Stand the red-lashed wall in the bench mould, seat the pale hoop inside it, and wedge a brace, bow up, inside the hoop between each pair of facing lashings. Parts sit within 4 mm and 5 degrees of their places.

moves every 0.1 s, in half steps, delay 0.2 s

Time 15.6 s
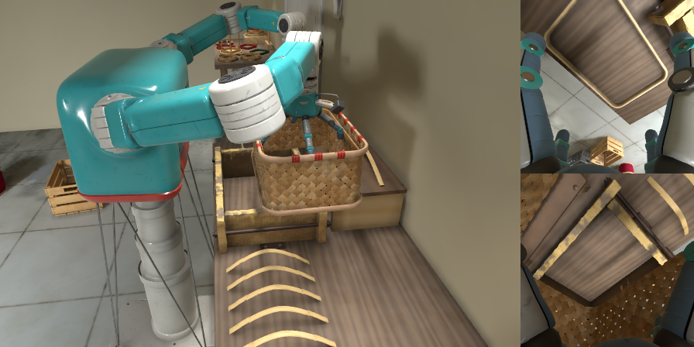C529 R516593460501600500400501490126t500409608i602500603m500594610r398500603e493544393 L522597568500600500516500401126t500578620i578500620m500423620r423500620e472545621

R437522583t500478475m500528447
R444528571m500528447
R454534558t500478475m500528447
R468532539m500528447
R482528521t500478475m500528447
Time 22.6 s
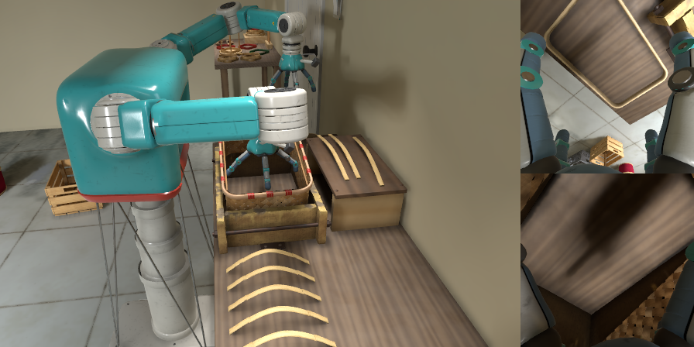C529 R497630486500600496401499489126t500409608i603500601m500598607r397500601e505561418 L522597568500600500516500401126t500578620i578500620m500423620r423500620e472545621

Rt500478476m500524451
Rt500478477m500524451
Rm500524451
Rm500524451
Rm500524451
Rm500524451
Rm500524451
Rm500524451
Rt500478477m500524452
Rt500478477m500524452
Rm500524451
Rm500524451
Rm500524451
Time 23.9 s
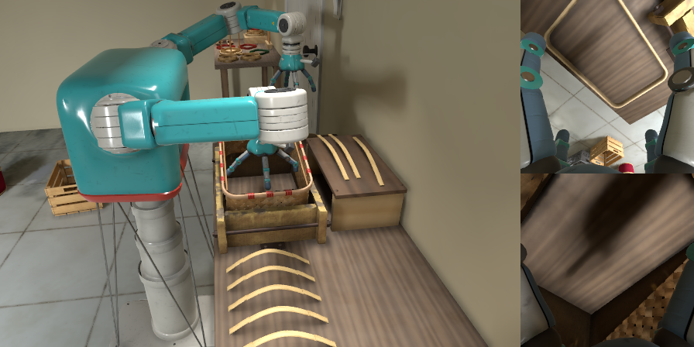C529 R497630486499600496401499489126t500410608i603500601m500598606r397500601e505561418 L522597568500600500516500401126t500578620i578500620m500423620r423500620e472545621

Rt500479477m500524451
Rm500524451
Rm500524451
Rt500479477m500524451
Rm500524452
Rt500479477m500524452
Rt500479477m500524451
Rm500524451
Rt500479477m500524451
Rm500524451
Rt500479477m500524451
Rm500524451
Rt500479477m500524451
Rm500524451
Rt500479478m500524452
Rm500524452
Rt500479478m500524452
Rt500479478m500524452
Rm500524451
Rm500524451
Rm500524451
Rt500479478m500524451
Rm500524451
Rm500524451
Rt500479478m500524451
Rm500524451
Rm500524451
Rt500479478m500524451
Rm500524451
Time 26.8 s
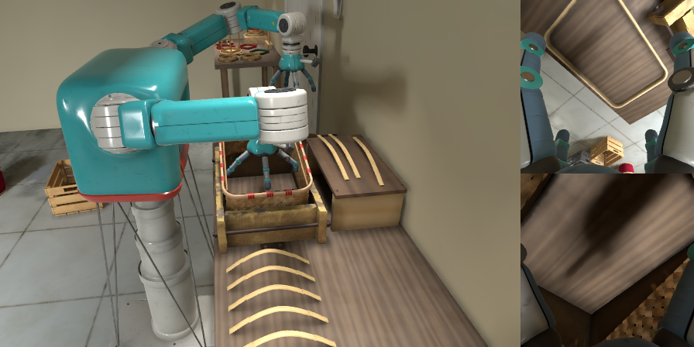C529 R497631486499600496401499489126t500409607i604500600m500598607r396500600e505561418 L522597568500600500516500401126t500578620i578500620m500423620r423500620e472545621

Rm500524451
Rt500479478m500524451
Rm500524451
Rm500524451
Rt500479478m500524451
Rm500524451
Rt500479478m500524451
Rm500524451
Rt500479478m500524451
Rm500524451
Rt500479478m500524451
Rm500524451
Rt500479478m500524451
Rm500524451
Rt500479478m500524451
Rm500524451
Rt500480478m500524451
Rm500524451
Rt500479478m500524451
Rt500479478m500524451
Rt500479478m500524451
Rm500524451
Rt500480478m500524451
Rm500524451
Rt500480478m500524451
Rm500524451
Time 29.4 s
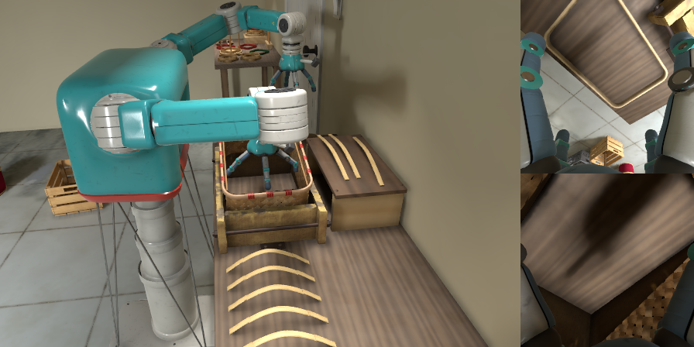C529 R497631486499600496401499489126t500409607i604500600m500598607r396500600e505561418 L522597568500600500516500401126t500578620i578500620m500423620r423500620e472545621

Rt500479479m500524452
Rm500524452
Rm500524452
Rm500524452
R490520497m500523452
Rm500523452
Rm500523452
Rt500479478m500523452
Rm500523452
Rm500523452
Rm500523452
Rm500523452
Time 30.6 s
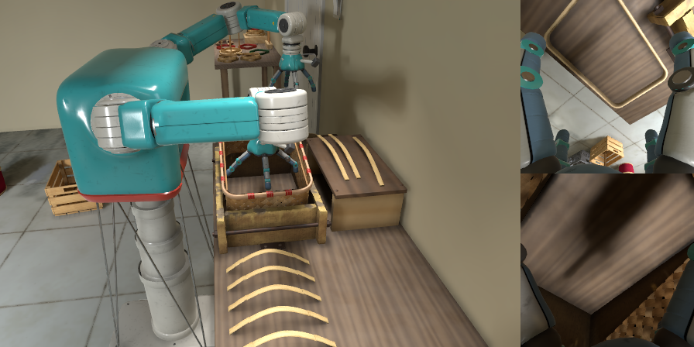C529 R497631486498600496401498489126t500410608i604500600m500598606r396500600e505561418 L522597568500600500516500401126t500578620i578500620m500423620r423500620e472545621

Rm500523452
Rt500480479m500524452
Rm500523452
Rt500480479m500523452
Rt500480479m500524452
Rt500480479m500524452
Rm500524452
Rt500480479m500524452
Rm500524452
Rt500480479m500524452
Rm500524452
Rt500480479m500524452
Rm500524452
Rt500480479m500524452
Rm500524452
Rt500480479m500524452
Rm500524452
Rt500480479m500524452
Rm500524452
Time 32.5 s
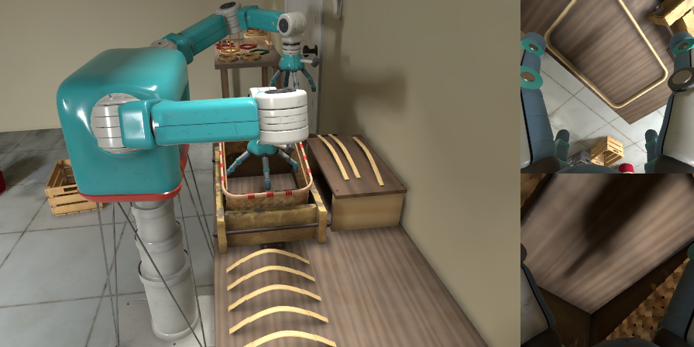C529 R497631486498600496401498489126t500409608i604500600m500598607r396500600e505561418 L522597568500600500516500401126t500578620i578500620m500423620r423500620e472545621

Rt500480479m500524452
Rm500524452
Rt500480479m500524452
Rm500524452
Rt500480479m500524452
Rm500524452
Rt500480479m500524452
Rm500524452
Rt500480479m500524452
Rm500524452
Rt500480479m500524452
Rm500524452
Rt500480479m500524452
Rm500524452
Rt500480479m500524452
Rm500524452
R492512497t500480479m500524452
R496502499m500524452
R497494500t500480479m500524452
R498486499497500498500m500524452
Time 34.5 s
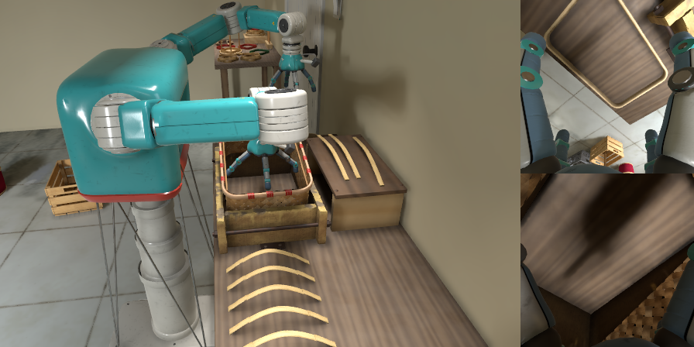C529 R497631486498600495401498489126t500409608i604500600m500598607r396500600e505561418 L522597568500600500516500401126t500578620i578500620m500423620r423500620e472545621

R500480500494500498500t500480479m500524452
R499482502493500500500m500524452
R500484500492500501500t500480479m500524452
R500484500491498498500m500524452
R500484500491498498500t500480479m500524452
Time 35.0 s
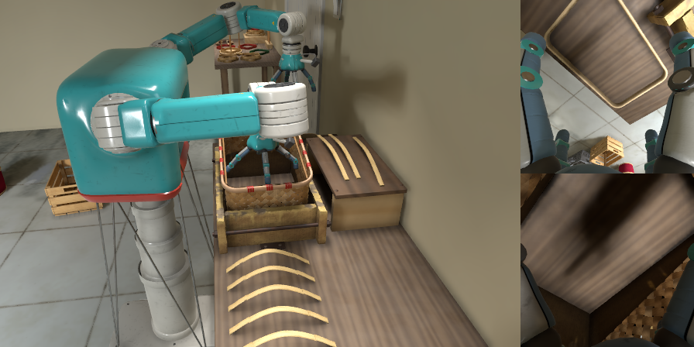C529 R497627485498599490401497490126t500409608i604500600m500598607r396500600e505558420 L522597568500600500516500401126t500578620i578500620m500423620r423500620e472545621

R498484499493500500500m500524452
R500484497493500500500t500480479m500524452
R498486499493500500500m500524452
R497490500493500500500t500480479m500524452
Rm500524452
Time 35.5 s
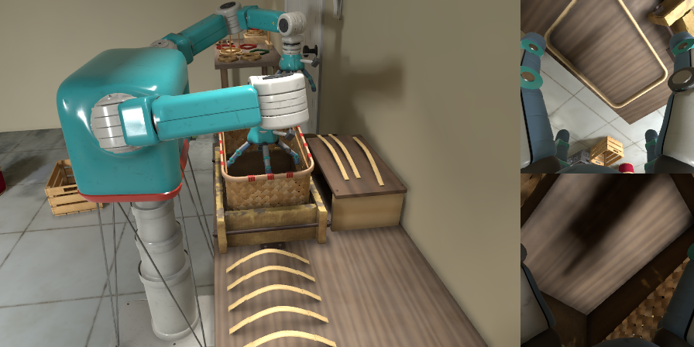C529 R497624485499598483401497489126t500409608i604500600m500598607r396500600e505555424 L522597568500600500516500401126t500578620i578500620m500423620r423500620e472545621

Rt500480479m500524452
Rm500524452
Rt500480479m500524452
Rm500524452
Rt500480479m500524452
R498498499m500524452
R497504500496502502500t500480479m500524452
R497510500492502501500m500524452
R498516503490500500500t500480479m500524452
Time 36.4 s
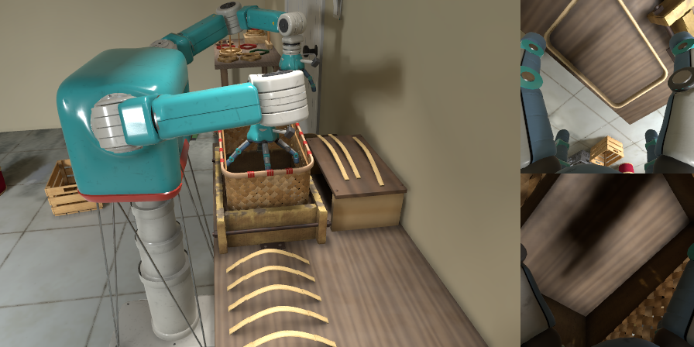C529 R497624485499598481401497489126t500409608i604500600m500598607r396500600e505555425 L522597568500600500516500401126t500578620i578500620m500423620r423500620e472545621

R498520503488500499500m500524452
R498522503491500498500t500480479m500524452
R498518503494500498500m500524452
R497508500t500480479m500524452
Rm500524452
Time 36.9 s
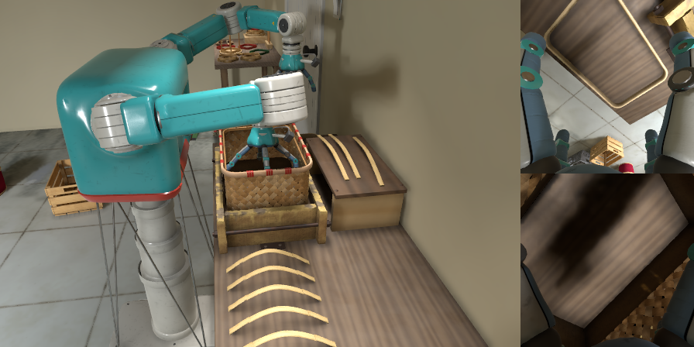C529 R497630486500596472401497490126t500409608i604500600m500598607r396500600e506558432 L522597568500600500516500401126t500578620i578500620m500423620r423500620e472545621

R498498499500500500500t500480479m500524452
Rm500524452
Rt500480479m500524452
R497496500m500524452
Rt500480479m500524452
Rm500524452
R499508502t500480479m500524452
R499522502m500524452
R499536502t500480479m500524452
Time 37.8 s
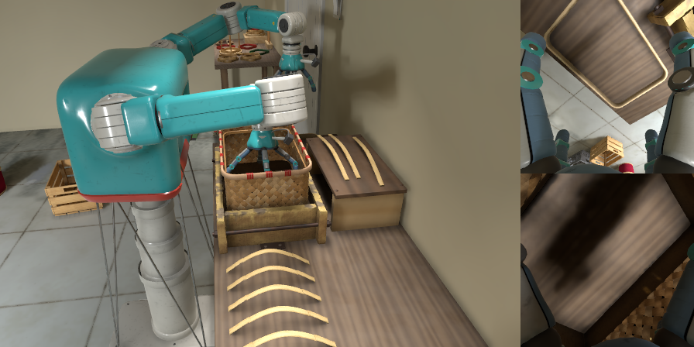C529 R497630486500596471401497490126t500409608i604500600m500598607r396500600e506559432 L522597568500600500516500401126t500578620i578500620m500423620r423500620e472545621

R499544502500500500500m500524452
R498542499t500480479m500524452
R498534499t500480479m500524452
R497524500t500480479m500524452
R497518500t500480479m500524452
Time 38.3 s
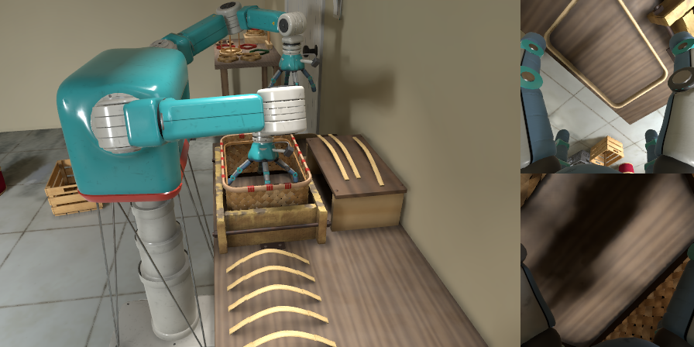C529 R497641486499596471401496490126t500409608i604500600m500598607r396500600e506566434 L522597568500600500516500401126t500578620i578500620m500423620r423500620e472545621

Rt500480479m500524452
R500500500t500480479m500524452
Rt500480479m500524452
R498500499t500480479m500524452
Rt500480479m500524452
Rt500480479m500524452
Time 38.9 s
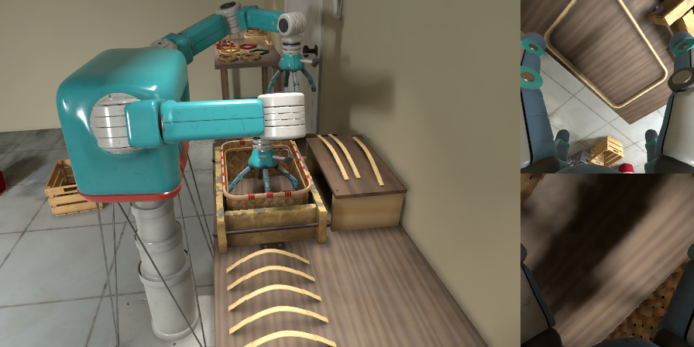C529 R497645486500596471401497490126t500409608i604500600m500598607r396500600e506568434 L522597568500600500516500401126t500578620i578500620m500423620r423500620e472545621

Rt500486492m500508492
Rt500489495i501500499m500505495r499500499
Rt500497502i498500502m500498503r502500502
Rt500510508i495500505m500487510r505500505
Rt500518511i494500506m500479513r506500506
Rt500519510i496500504m500479512r504500504
hold
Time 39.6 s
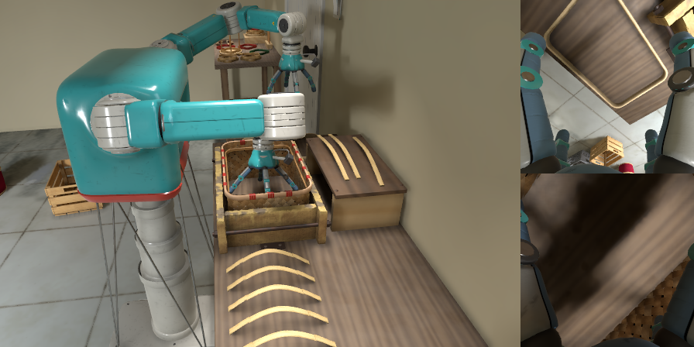C529 R497645486499596471401496490126t500420620i598500606m500582619r402500606e506568434 L522597568500600500516500401126t500578620i578500620m500423620r423500620e472545621

Rm500494503
Rt500501501
hold
R499488502503500500500 L497494500
R498476499508500499500 L494492501500502500500
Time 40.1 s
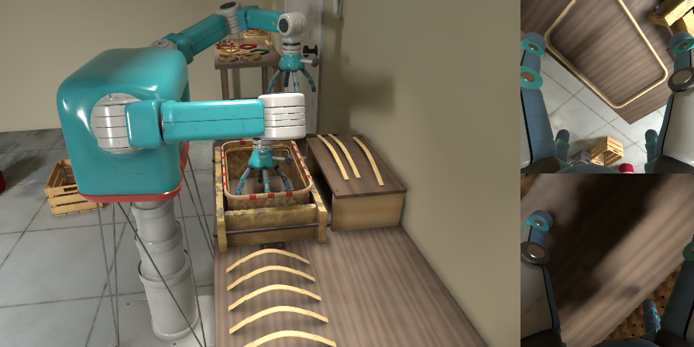C529 R497645486500596471401497490126t500427623i596500608m500573623r404500608e506568434 L522597568500600500516500401126t500578620i578500620m500423620r423500620e472545621

R498460499517500500500 L492496501
R498446499524500501500t500502500m500498500 L489504504500502500500
R500430497528502499500t500510500m500490500 L488512506500504500500
R500416497531502498500t500512500m500488500e490454430 L485518506500504500500e496506505
R499404494524498501500t500511500m500489500 L485524506500504500500e493510510
